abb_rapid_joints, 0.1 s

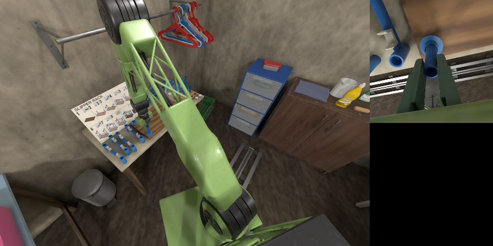R joints -18 48 120 1 12 -15, 713 216 95, 0 0 -100, 55 -84 0, 18. Torso joints 711. Base. Camera 14 169 890, 62 -22 -75, -33 -95 0
MoveAbsJ [-18.3,48.2,119.6,0.6,12.3,-15.5], vmax, fine, tool0;
g_MoveTo 18.3;
Set_torso [711.0];
Set_base [0.0,0.0,0.0];

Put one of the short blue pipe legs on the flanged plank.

g_MoveTo 38.4;
Set_base [0.0,-0.1,0.0];
